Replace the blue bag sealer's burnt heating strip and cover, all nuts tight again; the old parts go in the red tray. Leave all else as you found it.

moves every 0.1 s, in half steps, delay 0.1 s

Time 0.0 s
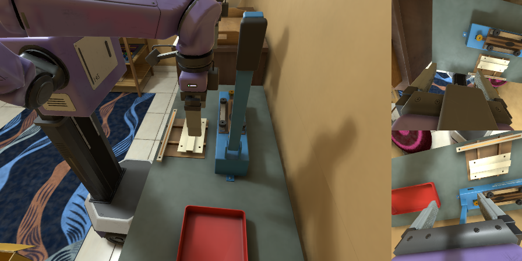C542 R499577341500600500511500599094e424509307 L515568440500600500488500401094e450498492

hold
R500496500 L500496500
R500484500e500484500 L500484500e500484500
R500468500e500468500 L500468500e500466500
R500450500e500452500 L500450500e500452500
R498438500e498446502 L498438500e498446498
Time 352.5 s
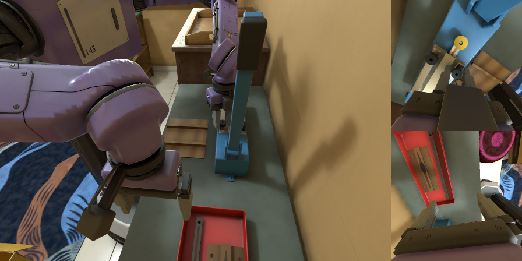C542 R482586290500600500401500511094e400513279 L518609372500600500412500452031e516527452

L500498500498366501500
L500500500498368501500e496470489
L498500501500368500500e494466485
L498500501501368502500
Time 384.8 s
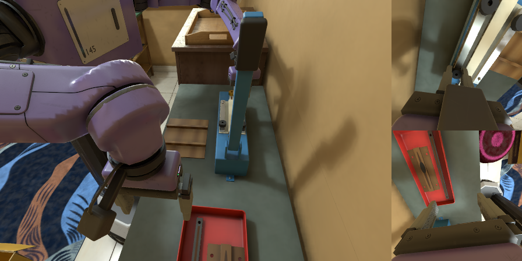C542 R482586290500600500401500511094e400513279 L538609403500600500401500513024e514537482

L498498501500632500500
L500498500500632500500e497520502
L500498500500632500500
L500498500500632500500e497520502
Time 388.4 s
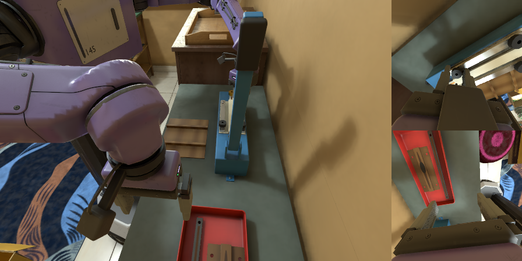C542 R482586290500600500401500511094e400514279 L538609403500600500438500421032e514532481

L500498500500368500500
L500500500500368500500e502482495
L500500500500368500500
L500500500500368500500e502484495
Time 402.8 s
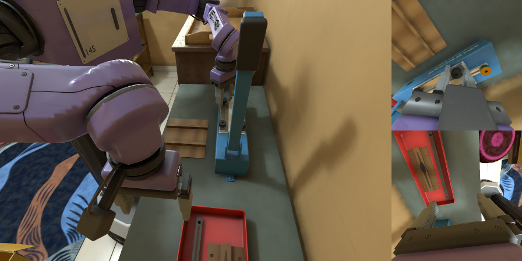C542 R482586290500600500401500511094e400513279 L522609405500600500561500580031e510548487

L500500500500368500500
L500500500500368500500e503488501
L500500500500368500500
L500500500500368500500e503488501
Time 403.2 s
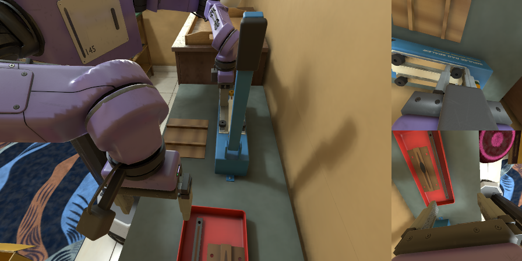C542 R482586290500600500401500511094e400513279 L522609405500600500485500599031e511545487

L500500500500368500500
L498500501500368500500e503486498
L500498500500368500500e503490496
L500500500500368500500
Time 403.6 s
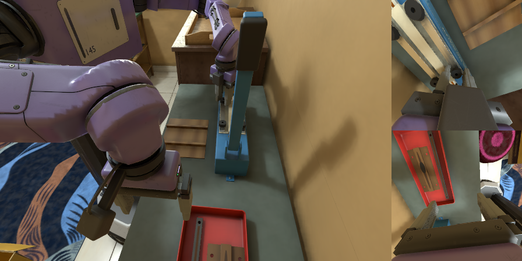C542 R482586290500600500401500511094e400513279 L522609405500600500418500557031e511542487

L500500500500368500500e503486498
L500500500500366500500
L500498500500366500500e503484498
L500498500500368500500
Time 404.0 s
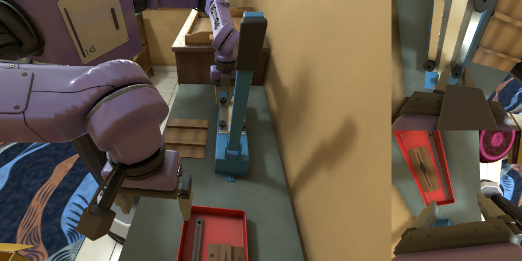C542 R482586290500600500401500511094e400513279 L522609405500600500402500480031e512539487

L500500500500368500500e503488496
L500500500500368500500
L500500500500368500500e502488499
L500500500500368500500
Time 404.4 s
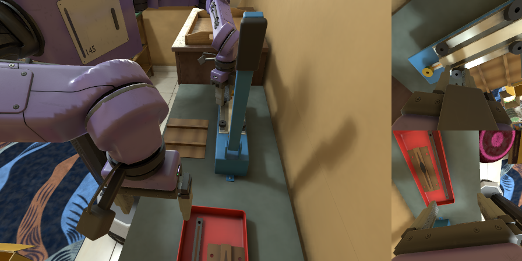C542 R482586290500600500401500511094e400513279 L522609405500600500447500415031e512537486

L500500500500368500500e502488499
L500500500500368500500
L498500501500368500500e502484499
L500498500500368500500e502484499
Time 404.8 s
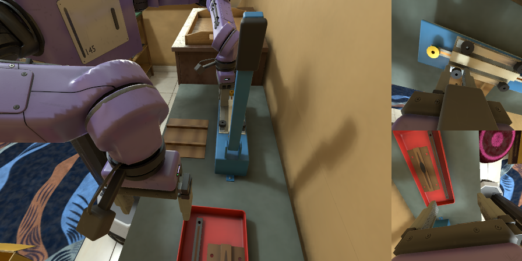C542 R482586290500600500401500511094e400513279 L522609405500600500524500403031e513534485

L500498500500382500487
L500500500500456500500
L500500500500542500500e498506505
L498500501500604500500
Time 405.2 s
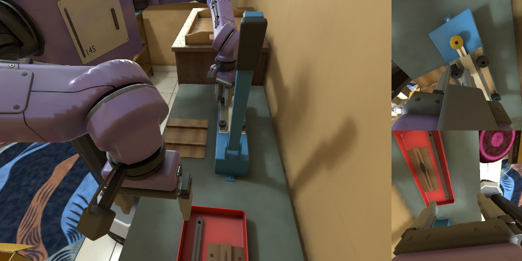C542 R482586290500600500401500511094e400513279 L522609405500600500569500428031e513532485

L500500500500626500500e497522506
L500500500500632500500
L500500500500632500500e497520506
L500500500500632500500
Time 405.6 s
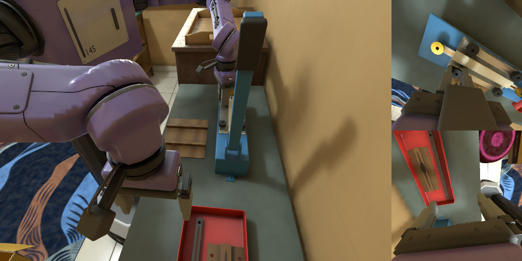C542 R482585290500600500401500511094e400513279 L522609405500600500501500400024e513536486

L500500500500632500500e497516506
L500500500500634500500e496520505
L500500500500634500500
L500500500500632500500e497518502
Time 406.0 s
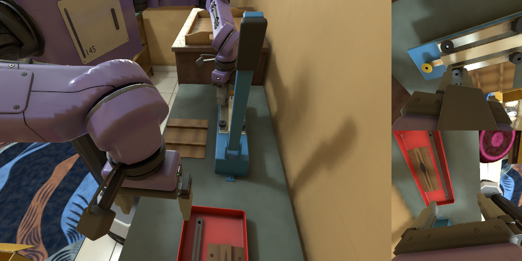C542 R482585290500600500401500511094e400513279 L522609405500600500429500430023e512539487

L500500500500632500500
L500500500500632500500e497518502
L500500500500632500500
L500500500501632502500e497518502
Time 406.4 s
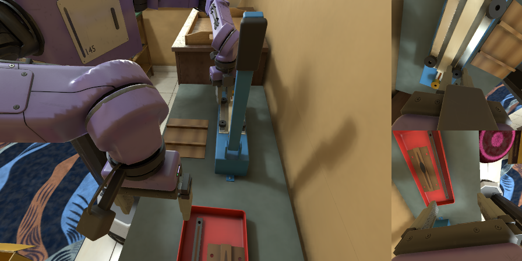C542 R482586290500600500401500511094e400513279 L522609405501600500400501503023e511541487

L500498500501632502500
L500498500500634500500e497514502
L500498500500634500500
L498498501500632500500e495520503
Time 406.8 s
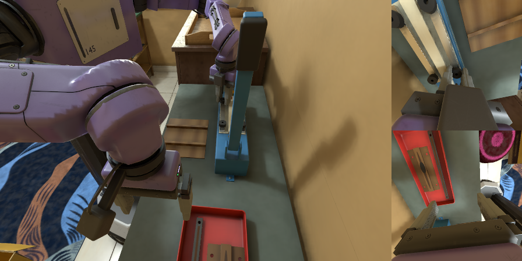C542 R482586290500600500401500511094e400513279 L522609405500600500433500574023e511544487

L498498501500632500500
L498498501500632500500
L498498501500632500500e497512502
L498498501500632500500
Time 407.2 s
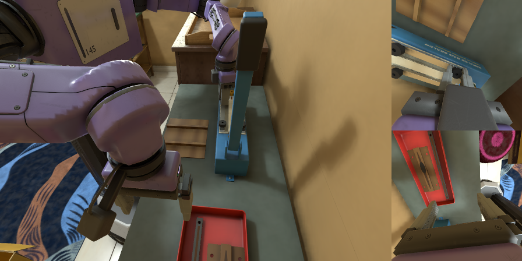C542 R482586290500600500401500511094e400513279 L522609405500600500507500600023e510546487

L498498501500634500500e494522501
L498498501500634500500
L498498501500626500500
L498498501500588500500
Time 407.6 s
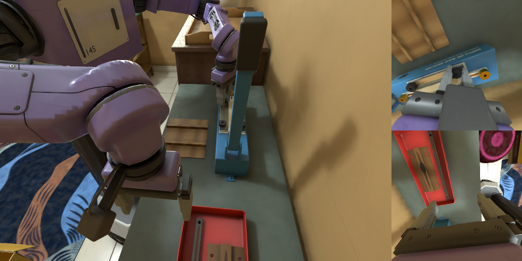C542 R482586290500600500401500511094e400513279 L522609405500600500577500563023e510549487

hold
hold
hold
hold
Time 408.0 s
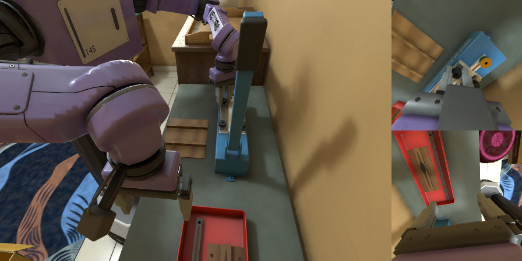C542 R482586290500600500401500511094e400513279 L522609405500600500592500539023e510549487

L498498501500456500510e500500500
L498498501500410500508
L498498501500378500500e503490501
L500500500500370500500
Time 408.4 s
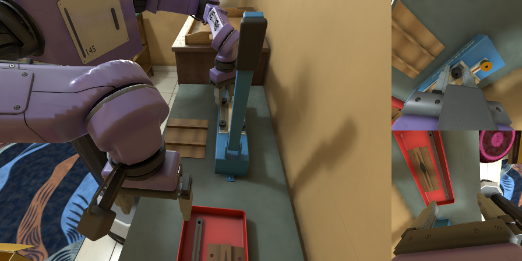C542 R482586290500600500401500511094e400513279 L522609405501600500575499566031e510548487

L500502500500368500500e503490501
L503500501500366500500
L500500500500366500500e503488501
L500498500500368500500
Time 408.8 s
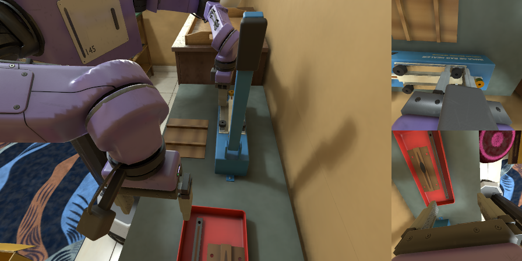C542 R482586290500600500401500511094e400513279 L522609405500600500504500600031e511546487

L498500501500368500500e503488501
L500500500500368500500
L500500500500368500500e503488501
L500500500500368500500
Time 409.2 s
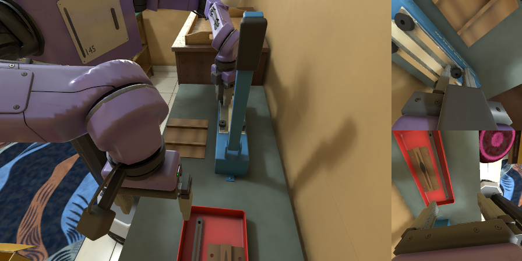C542 R482586290500600500401500511094e400513279 L522609405500600500431500572031e511543487

L498500501500368500500e502490499
L500500500500368500500
L500500500500368500500e503490496
L500500500500368500500
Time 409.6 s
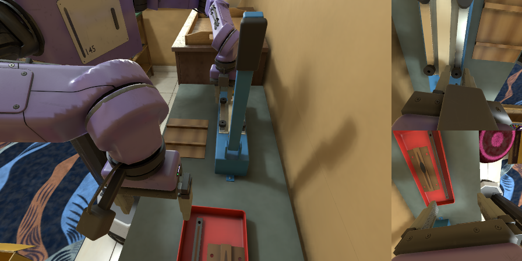C542 R482586290500600500401500511094e400513279 L522609405500600500400500500031e512541487

L500500500500368500500
L500500500500368500500e503482498
L500500500500368500500
L500500500500366500500e502490499
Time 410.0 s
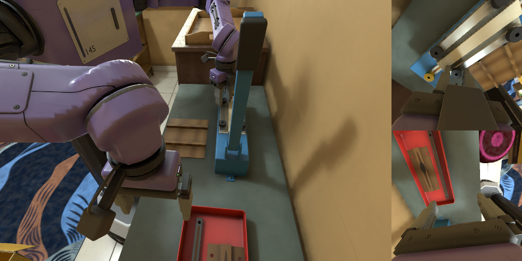C542 R482586290500600500401500511094e400513279 L522609405500600500430500428031e512537486

L500498500500366500500
L500498500500368500500e502486499
L500498500500368500500
L500500500500368500500e501488502
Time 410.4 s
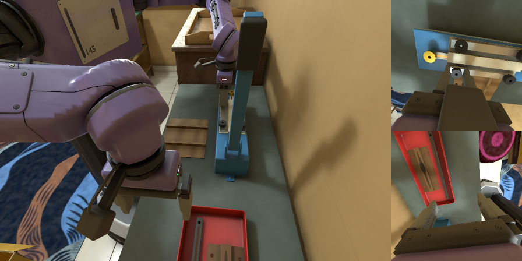C542 R482586290500600500401500511094e400513279 L522609405500600500504500400031e513535486

L500500500500368500500
L500500500500382500487
L500500500500458500500e500496500
L500500500500542500500
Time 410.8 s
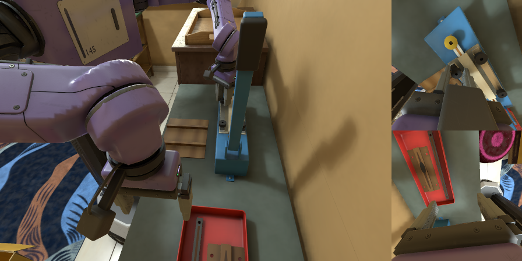C542 R482586290500600500401500511094e400513279 L522609405500600500571500430024e513532485

L500500500500604500500e497518504
L500500500500628500500
L500500500500632500500e497520506
L500500500500632500500
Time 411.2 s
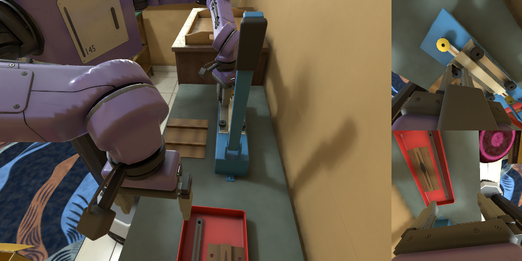C542 R482586290500600500401500511094e400513279 L522609405500600500521500402024e513535485

L500500500500632500500e497520506
L500500500500632500500
L500500500500632500500e497516506
L500500500500632500500
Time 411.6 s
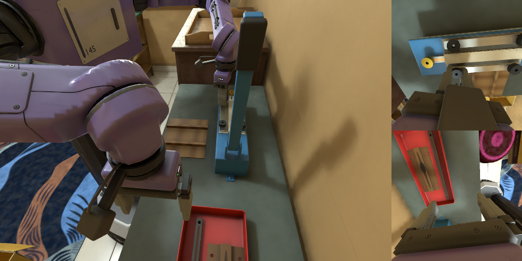C542 R482586290500600500401500511094e400513279 L522609405500600500444500417024e512538486

L500500500500634500500e496518505
L500500500500634500500
L500500500500632500500e496518505
L500500500500632500500
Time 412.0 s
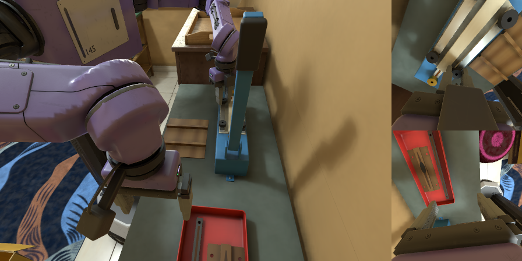C542 R482586290500600500401500511094e400513279 L522609405501600500401501483024e512540487

L500500500501632502500e497520502
L500500500501632502500
L500500500500632500500e496520500
L500500500500634500500
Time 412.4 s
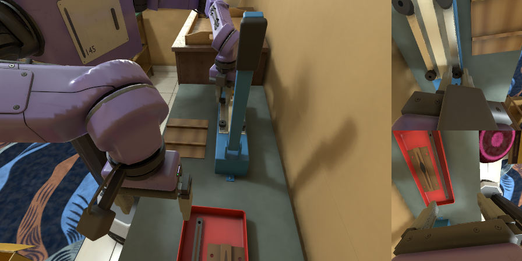C542 R482586290500600500401500511094e400513279 L522609405500600500419500559024e511543487

L500500500500634500500e496518500
L498500501500632500500
L498500501500632500500e495518503
L498500501500632500500
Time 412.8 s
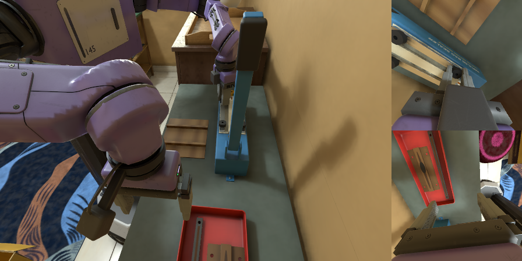C542 R482586290500600500401500511094e400513279 L522609405500600500487500599024e510546487

L498498501500632500500e496516500
L498498501500632500500
L498498501500632500500e496516500
L498498501500626500500
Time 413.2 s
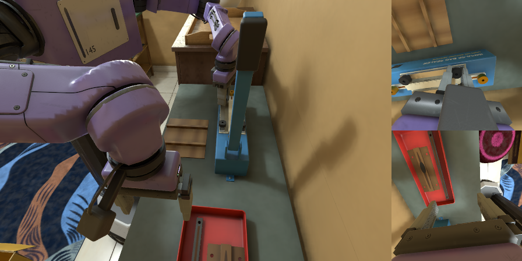C542 R482586290500600500401500511094e400513279 L522609405500600500563500578024e510548488

L498498501500588500500
L498498501500546500500
hold
hold
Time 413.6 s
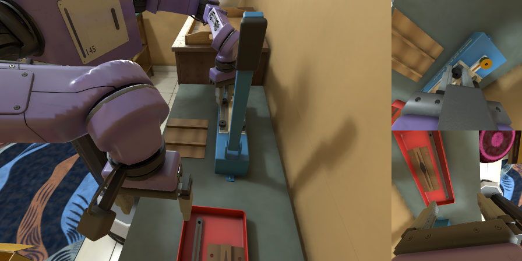C542 R482586290500600500401500511094e400513279 L522609405500600500592500539024e509549488

hold
L498498501500454500510e500500500
L498498501500410500508
L500498500500376500500e503490498
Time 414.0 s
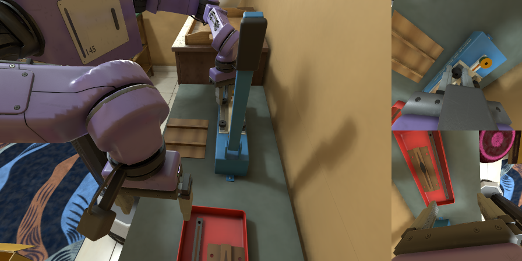C542 R482586290500600500401500511094e400513279 L522609405500600500586500551034e510549488

L500500500500370500500
L500502500500368500500e503488498
L500500500500368500500
L500500500500368500500e503488498
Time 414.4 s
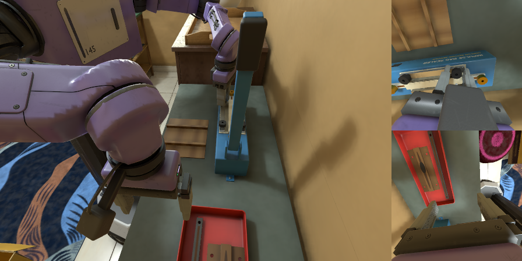C542 R482586290500600500401500511094e400513279 L522609405500600500525500597032e510547487

L501500502500368500500
L500500500500368500500e503488498
L500500500500366500500
L500500500500368500500e503488498
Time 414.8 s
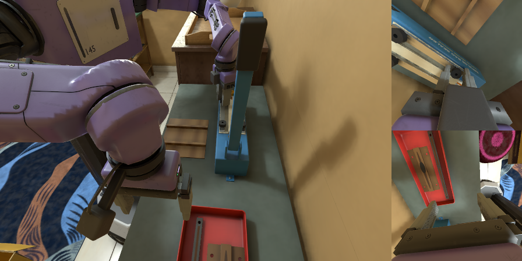C542 R482586290500600500401500511094e400513279 L522609405501600500447500585032e511544487

L500500500500368500500
L498500501500368500500e503486498
L500498500500368500500
L500500500498368501500e502490499
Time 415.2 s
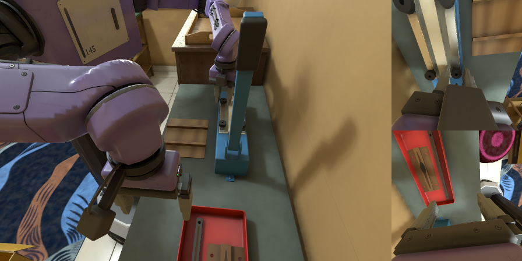C542 R482586290500600500401500511094e400513279 L522609405501600500402501520032e512541487

L500500500498368501500
L500500500500366500500e502490499
L500498500500366500500
L500500500500368500500e503488496
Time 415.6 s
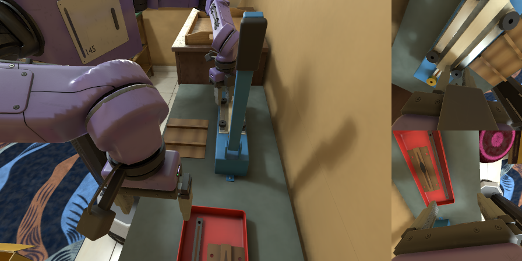C542 R482586290500600500401500511094e400513279 L522609405500600500418500443032e512539486

L500500500500368500500
L500500500500368500500e503488496
L500498500500368500500
L501500502500368500500e502488499
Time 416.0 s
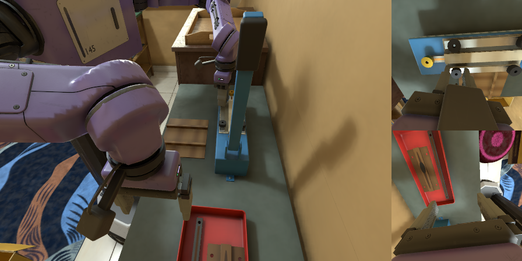C542 R482586290500600500401500511094e400513279 L522609405500600500484500401032e513536486

L500500500500368500500
L500500500500368500500e502486499
L500500500500382500468
L500500500500456500500
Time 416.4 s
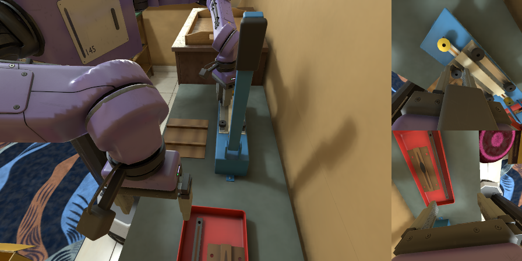C542 R482586290500600500401500511094e400513279 L522609405500600500560500420032e513533485

L498500501500542500500e498506505
L500500500500604500500
L500500500500628500500e497522506
L500500500500632500500
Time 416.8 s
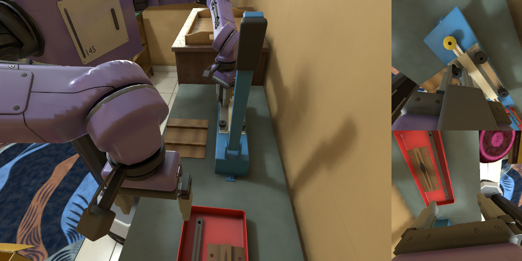C542 R482586290500600500401500511094e400513279 L522609405500600500541500409023e513535485

L500500500500632500500
L500500500500632500500e497514506
L500500500500632500500
L500500500500632500500e496522505
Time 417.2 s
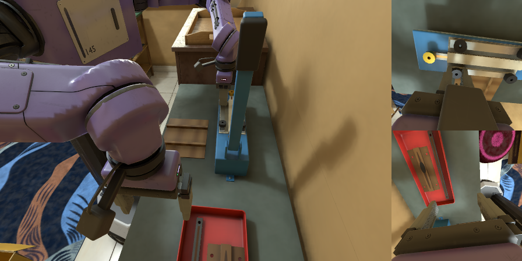C542 R482586290500600500401500511094e400513279 L522609405500600500462500407023e512537486

L500500500500634500500
L500500500500634500500e496520505
L500500500500632500500
L500500500500632500500e497518502
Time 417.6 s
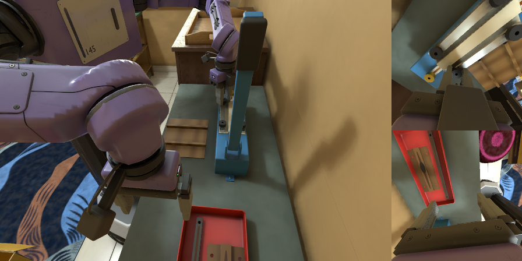C542 R482586290500600500401500511094e400513279 L522609405500600500407500464023e512540487

L500500500500632500500
L500500500500632500500e497516502
L500500500500632500500
L500500500500632500500e496520500
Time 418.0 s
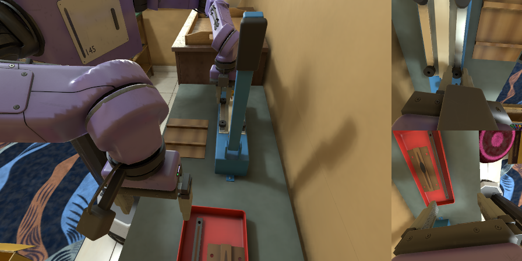C542 R482586290500600500401500511094e400513279 L522609405500600500409500542023e511543487

L500500500500634500500
L500500500500632500500e496518500
L498500501500632500500
L498500501500632500500e496516497
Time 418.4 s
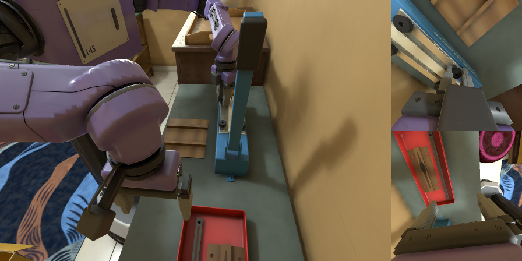C542 R482586290500600500401500511094e400513279 L522609405500600500467501595023e510545488

L498500501502626499500
L498500501502588499500
L500500500500546500500
hold
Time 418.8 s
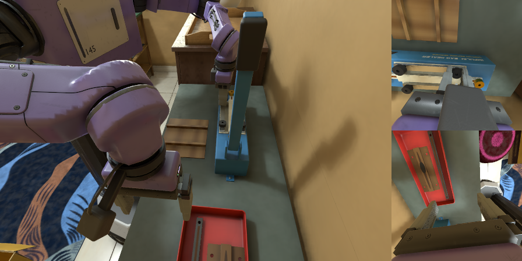C542 R482586290500600500401500511094e400513279 L522609405501600500532500595023e510547487

hold
hold
L500500500500502500510
hold
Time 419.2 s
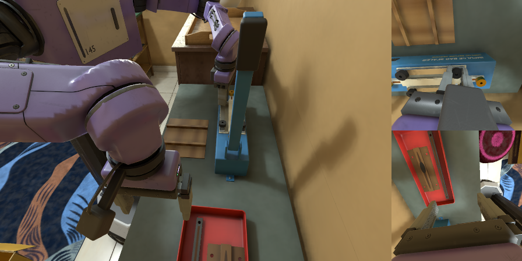C542 R482586290500600500401500511094e400513279 L522609405500600500535500594024e510547487

hold
hold
L500494500
L499474503e501494502
L499450507500494500500e500482509
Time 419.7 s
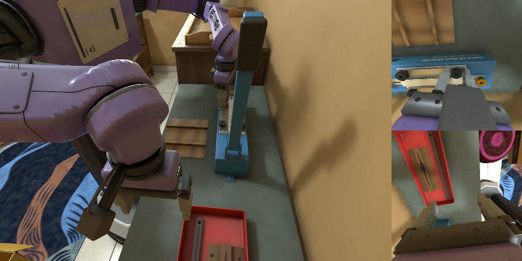C542 R482586290500600500401500511094e400513279 L522609405500600500535500594033e510546488

L496444525500464500500e495470528
L494452547500428500500e486466545
L492464567500402500500e476468559
L492472576500390500500
